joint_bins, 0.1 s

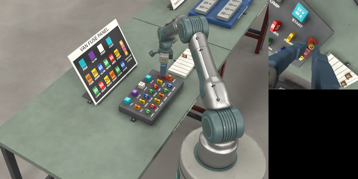R joints 61 56 75 0 49 112, 356 -588 72, 0 0 -100, 12 -99 0, 20. Torso joints 240. Base. Camera 123 967 1346, 18 -72 -67, -97 -25 0

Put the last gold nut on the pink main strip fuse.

128 128 127 128 129 122 82 128 128 128 128
